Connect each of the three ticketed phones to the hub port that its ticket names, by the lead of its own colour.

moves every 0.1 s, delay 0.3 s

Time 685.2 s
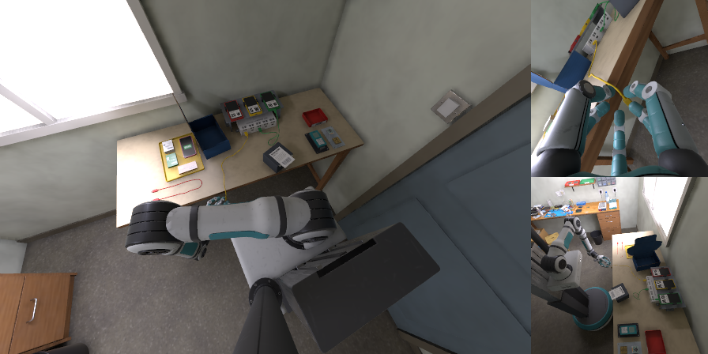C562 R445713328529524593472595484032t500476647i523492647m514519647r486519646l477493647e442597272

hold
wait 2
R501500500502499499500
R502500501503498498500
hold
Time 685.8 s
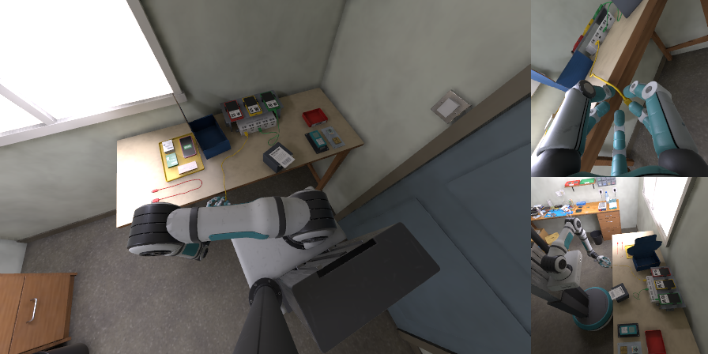C562 R445714328528523593472595485032t500476647i523492647m514519647r486519646l477493647e442598272

hold
R501500500
hold
hold
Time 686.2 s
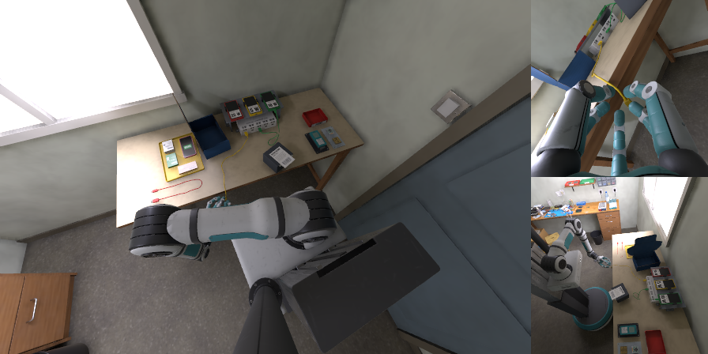C562 R445714329526520594474596487032t500476647i523492647m514519647r486519646l477493647e441600271

hold
R502499503t500501500i499501500m499499500l501500500
R503500507t500504499i494502498m497495498r503496498l506502498
R504500509500501500500t500502500i499501500m499499500r501499500l501500500
R505500510t500502499i498501499m499498499r501498499l502501499
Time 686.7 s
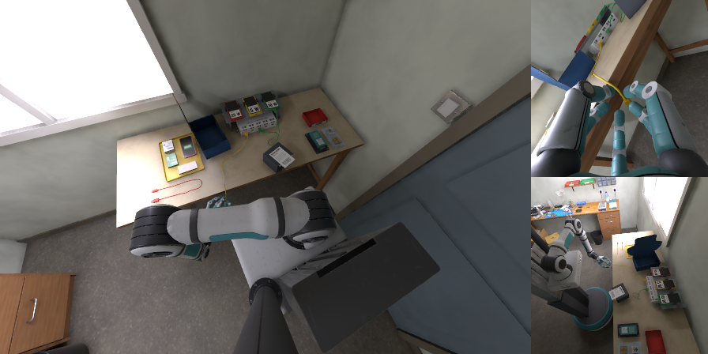C562 R445714329526520594474596487032t500476647i523493647m514519647r486519646l477493647e441600272

R505500509t500504498i494502498m496495498r503495498l506502498
R504500508t500501500i499500500m500499500r500500501l501500500
R503500506t500503499i496501498m498497498r502497498l504501498
R502500504t500498502i503499502m502503502r499502502l497499502
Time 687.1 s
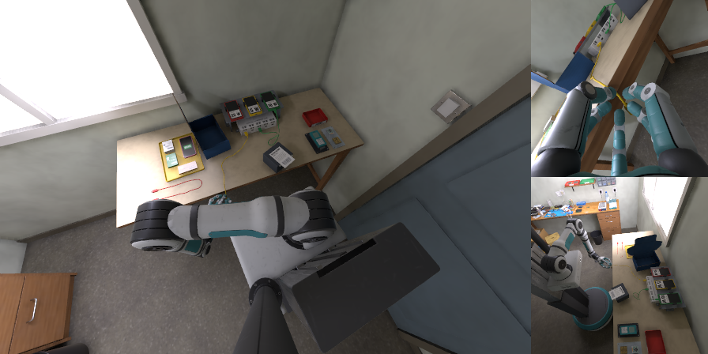C562 R447714333527520594474596487025t500479646i519494646m512516646r488516645l481494646e441600275

R502499502t500498501r499502501
Rm502503502
hold
hold
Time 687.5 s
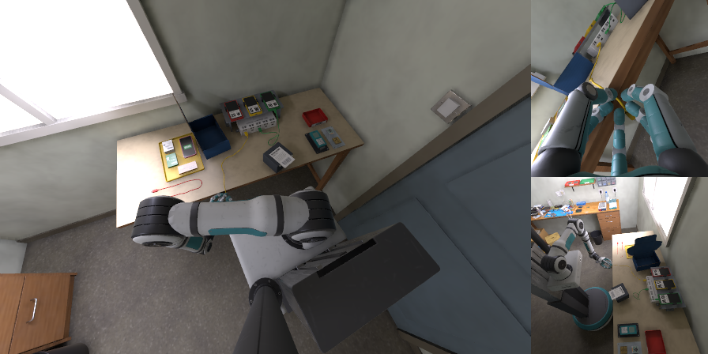C562 R448714335527520594474596487024t500479646i519494646m512516646r488516646l481494646e441600277

R501500501l499500500
R501500502
R502501503
R502500503
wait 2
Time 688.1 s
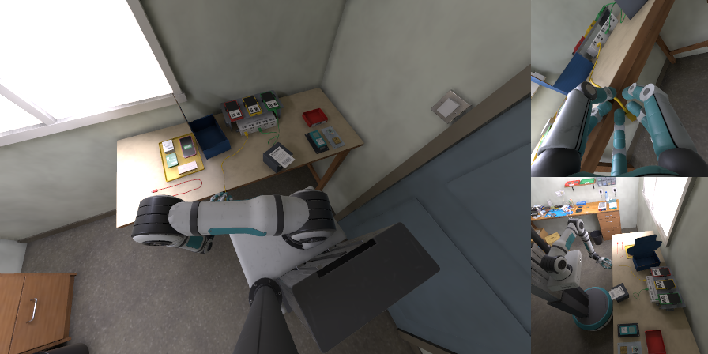C562 R448715336527520594474596487027t500478647i520494647m513517647r488517646l481494646e441600277

R501500501l497499501
hold
Rl496499502
Rl496499502
